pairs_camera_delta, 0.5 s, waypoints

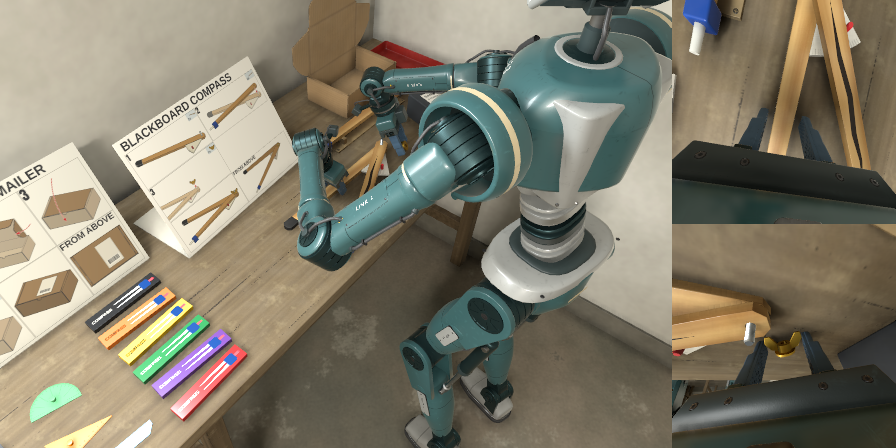R 182 -220 1506, 42 67 61, 18 -72 67, 49. L -5 -99 1393, 26 38 89, 77 47 -43, 44. Base. Camera 976, 0 -68 -74

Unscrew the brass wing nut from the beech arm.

R: position x=+0 y=-9 z=-11 rotation rx=-0.5 ry=-0.1 rz=+0.0 grip=-10 | L: position x=+0 y=+0 z=+0 | base forward=+0 left=+0 turn_left=+0.0
